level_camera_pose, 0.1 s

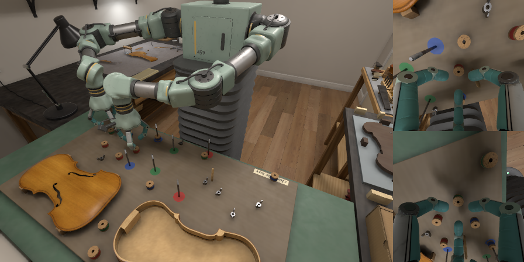R -388 505 690, 0 100 0, 97 0 26, 40, tips 0 -28 132, 25 14 132, -24 14 132. L -247 504 567, 0 100 0, -95 0 32, 40, tips 0 28 132, 24 -14 133, -24 -14 133. Base. Camera 1392, 0 62 78, 100 0 0
R403626422500600500597500526040t500500500i500500500m500500500 L438626392500600500405500532040t500500500i500500500m500500500 B500500500

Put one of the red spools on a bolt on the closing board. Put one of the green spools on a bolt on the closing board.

R403627422500600500597500526041t500499500 L438627392500600500405500532040t500499500m501500500
